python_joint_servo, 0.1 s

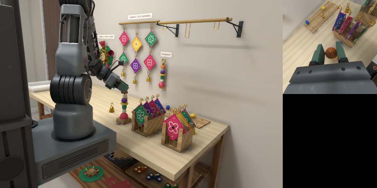R joints -43 6 140 104 -57 141, 392 96 194, 65 -51 -56, -64 -77 -3, 35. Torso joints 448. Base. Camera -228 -604 410, 71 66 -25, 69 -72 5
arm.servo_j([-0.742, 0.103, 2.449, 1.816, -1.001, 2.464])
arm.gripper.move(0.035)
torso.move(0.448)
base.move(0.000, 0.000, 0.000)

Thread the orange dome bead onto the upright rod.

arm.servo_j([-0.742, 0.128, 2.453, 1.798, -0.995, 2.498])
arm.gripper.move(0.052)
